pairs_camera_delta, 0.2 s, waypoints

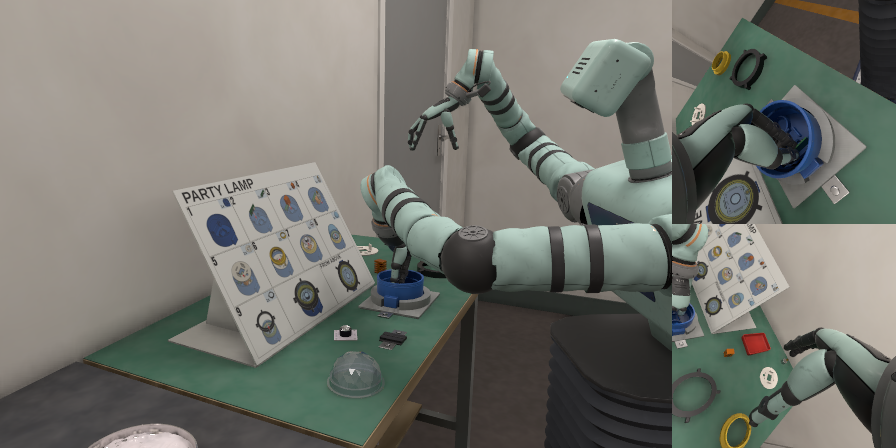R 230 -183 1230, 1 97 23, -100 0 5, 81, tips 13 -10 103, 18 89 104, 3 90 105. L 119 122 1041, -14 99 -3, -45 -9 -89, 0, tips 13 -32 105, 18 -42 106, 4 -43 106. Camera 401, -1 -97 -23

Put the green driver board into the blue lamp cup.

R: position x=+0 y=+0 z=+0 rotation rx=+0.0 ry=+0.0 rz=+0.1 | L: position x=+0 y=+4 z=+1 rotation rx=+0.1 ry=+0.0 rz=+0.0 thumb thumb_x=+0 thumb_y=-10 thumb_z=-3 index index_x=-1 index_y=+4 index_z=-2 middle middle_x=+0 middle_y=+2 middle_z=-1
